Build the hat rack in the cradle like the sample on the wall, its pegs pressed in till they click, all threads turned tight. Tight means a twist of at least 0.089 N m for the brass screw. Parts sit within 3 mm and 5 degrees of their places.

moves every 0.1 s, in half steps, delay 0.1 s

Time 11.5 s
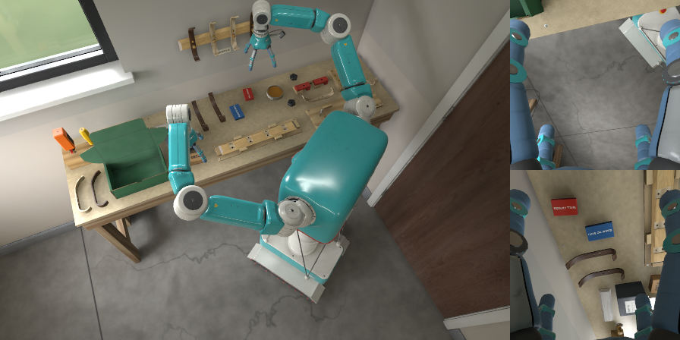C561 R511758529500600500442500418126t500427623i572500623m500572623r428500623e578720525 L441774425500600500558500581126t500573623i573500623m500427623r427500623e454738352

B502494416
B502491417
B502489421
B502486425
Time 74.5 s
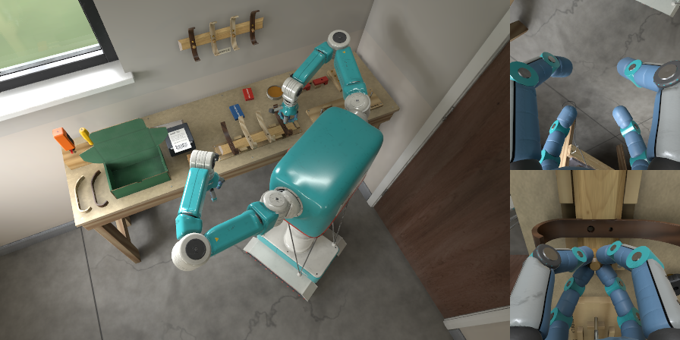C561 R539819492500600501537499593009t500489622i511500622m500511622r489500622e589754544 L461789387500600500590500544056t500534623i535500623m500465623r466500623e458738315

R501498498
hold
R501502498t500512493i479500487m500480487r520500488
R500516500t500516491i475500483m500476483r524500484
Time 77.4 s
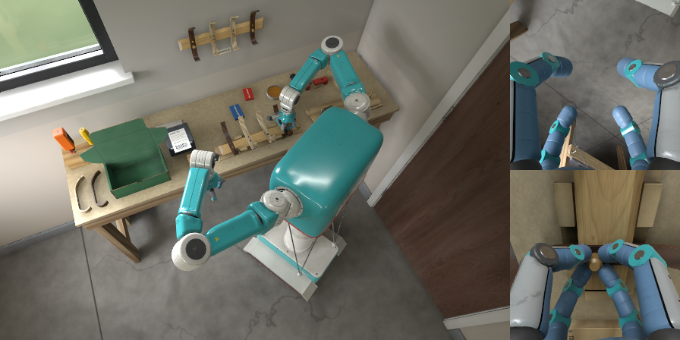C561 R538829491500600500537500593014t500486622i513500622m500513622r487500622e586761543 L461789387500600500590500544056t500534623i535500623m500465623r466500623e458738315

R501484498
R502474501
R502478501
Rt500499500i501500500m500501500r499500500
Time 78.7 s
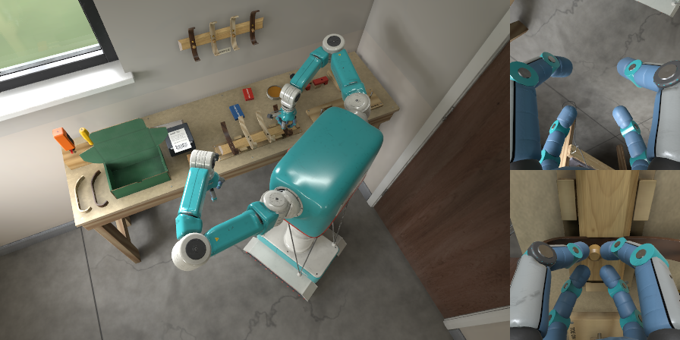C561 R539825491500600500537500593019t500484623i516500623m500516623r484500623e586759544 L461789387500600500590500544056t500534623i535500623m500465623r466500623e458738315

hold
Rt500505500i495500500m500495500r505500500
hold
Rt500505500i494500500m500495500r505500500
Rt500505500i494500500m500495500r506500500
Rt500505500i494500500m500495500r506500500
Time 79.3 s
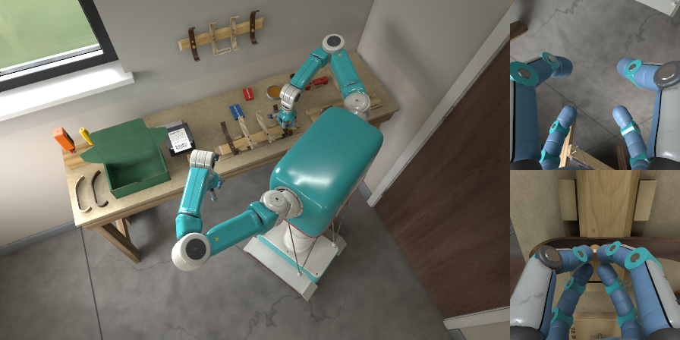C561 R539825491500600500537500593009t500489623i511500624m500512623r489500623e586759543 L461789387500600500590500544056t500534623i535500623m500465623r466500623e458738315

Rt500505500i494500500m500495500r506500500
Rt500505500i494500499m500494500r506500499
Ri496500498m500495499r504500498
Rt500506497i490500495m500492496r509500495
Rm500492495r510500495
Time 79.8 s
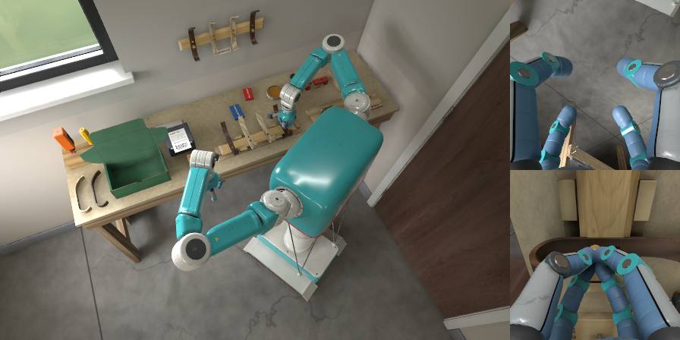C561 R539825491500600500537500593001t500493624i507500625m500508624r493500624e586759543 L461789387500600500590500544056t500534623i535500623m500465623r466500623e458738315

R503504499t500506497m500492496
R503512499t500506497
R503518499i490500496r509500496
R503526499t500508496i487500494m500489494r513500494
R504528500r513500493
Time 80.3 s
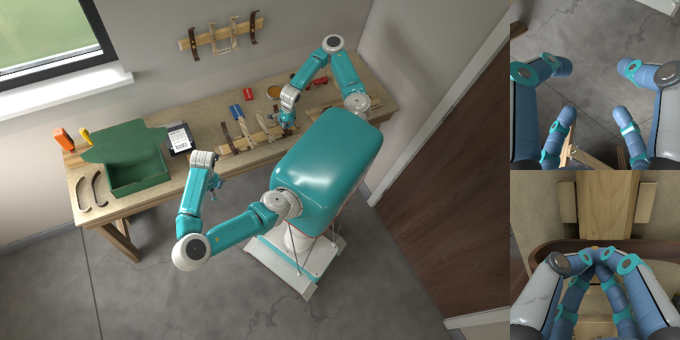C561 R538826491499600501537500593001t500493624i507500624m500507624r493500625e586760544 L461789387500600500590500544056t500534623i535500623m500465623r466500623e458738315

hold
hold
R504518500
R504510500
R505502498
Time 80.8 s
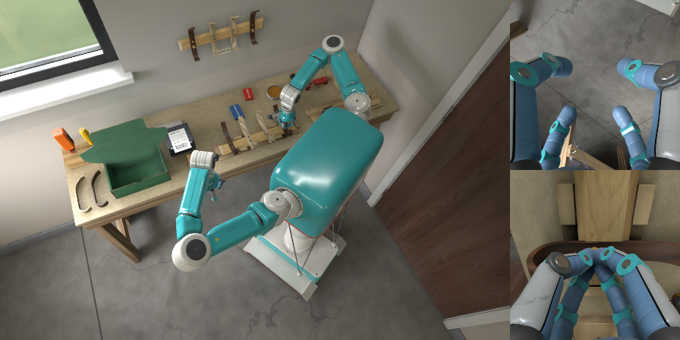C561 R538826491498600501537500593000t500494624i506500624m500507624r492500625e586760543 L461789387500600500590500544056t500534623i535500623m500465623r466500623e458738315

R505494498
R506496501
R506500501t500508495i487500492m500489494r513500493
R504506500i487500493
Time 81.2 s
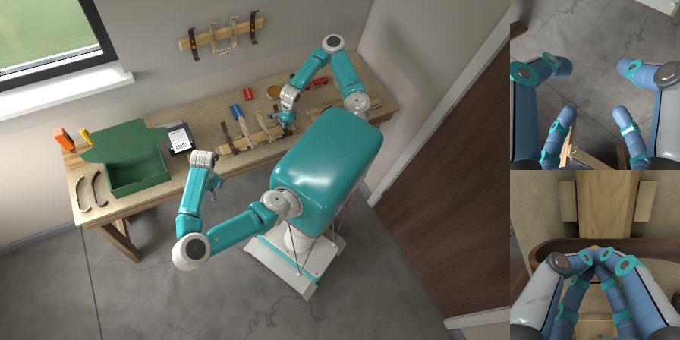C561 R538826491499600501537500593000t500493624i506500625m500507624r493500625e586760544 L461789387500600500590500544056t500534623i535500623m500465623r466500623e458738315

R504514500
R503522499t500508496e497508501
R503526499
R503520499
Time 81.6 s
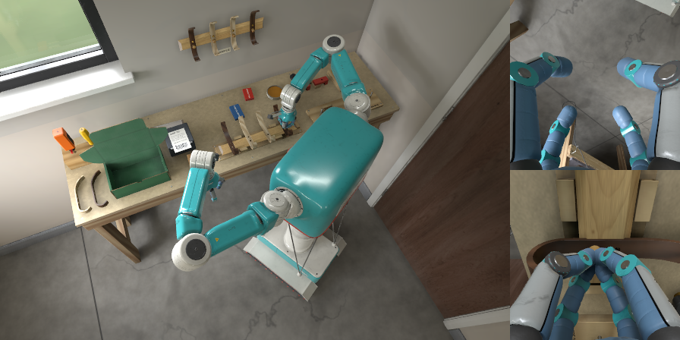C561 R539827491499600501537500593000t500493624i506500625m500507624r494500624e587760544 L461789387500600500590500544056t500534623i535500623m500465623r466500623e458738315

Rt500506497i491500496m500493496r509500496
Rt500508495i487500493m500489494r513500493
hold
R503514499t500508495m500489494r512500493
R501494498t500504498i493500496m500494496r507500496
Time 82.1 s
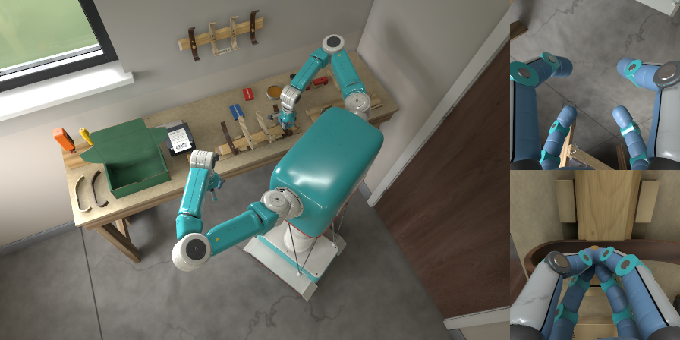C561 R539827491499600501537500593000t500493624i506500625m500507624r493500624e586760544 L461789387500600500590500544056t500534623i535500623m500465623r466500623e458738315

R500466500t500496499i503500498m500503498r497500498
R506436507t500491499i510500498m500509499r491500498
R516422518t500491500i510500499m500509500r491500499
R533438543t500494500
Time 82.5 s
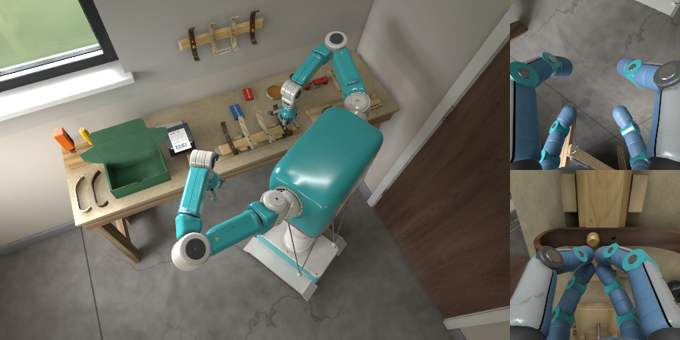C561 R540818492500600500537500593011t500487623i511500623m500512623r489500622e588756544 L461789387500600500590500544056t500534623i535500623m500465623r466500623e458738315

R548464570
R560484586
R568494594
R569498596
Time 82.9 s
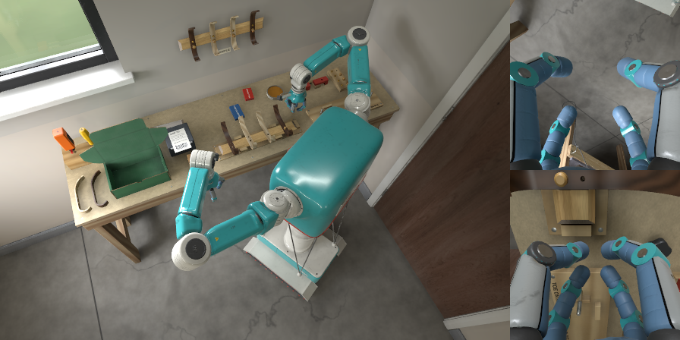C561 R550812507499600500537500593020t500483623i517500623m500517623r484500623e609749544 L461789387500600500590500544056t500534623i535500623m500465623r466500623e458738315

R570498599
R568498598
R569498596501500498500
R569498596
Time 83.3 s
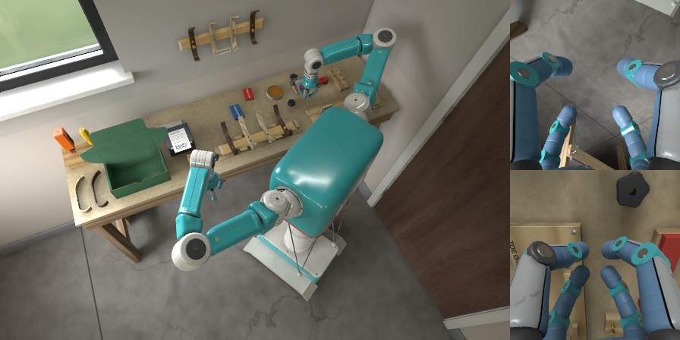C561 R565812529500600500537500593020t500483623i517500623m500517623r484500623e634745537 L461789387500600500590500544056t500534623i535500623m500465623r466500623e458738315

R569498596
R569498596
R568498598
R569498596
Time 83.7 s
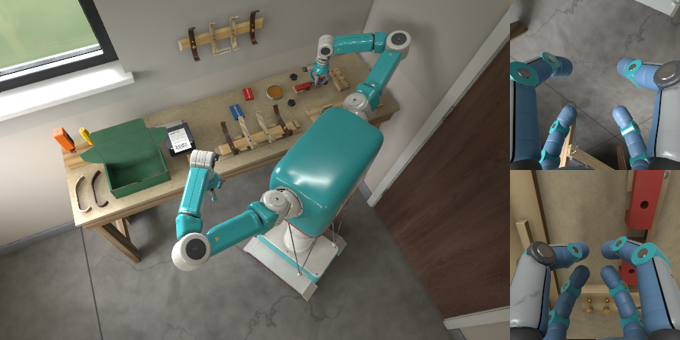C561 R580812550500600500537500593020t500483623i517500623m500517623r484500623e647742529 L461789387500600500590500544056t500534623i535500623m500465623r466500623e458738315

R570498597
R569498596
R566500593
R557512583
